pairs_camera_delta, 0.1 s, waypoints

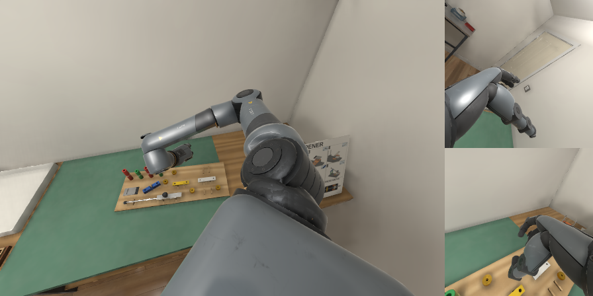R -195 45 713, -22 37 90, 68 -60 41, 28, tips 17 16 108, 27 77 109, 6 44 75, -13 40 67. L -516 139 48, -26 -70 66, 96 -26 9, 96, tips 17 13 122, 29 -106 123, 6 -107 125, -18 -107 121. Base. Head -57 48. Camera 1548, 0 -67 -74

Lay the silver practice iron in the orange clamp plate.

R: position x=-52 y=+12 z=-11 rotation rx=-1.5 ry=-3.6 rz=-5.6 grip=+1 thumb thumb_x=+0 thumb_y=+0 thumb_z=+0 index index_x=+0 index_y=+0 index_z=+0 middle middle_x=+0 middle_y=+0 middle_z=-1 ring ring_x=+0 ring_y=+0 ring_z=-1 | L: position x=+0 y=+0 z=+0 | head pan=+0.1 tilt=+0.0
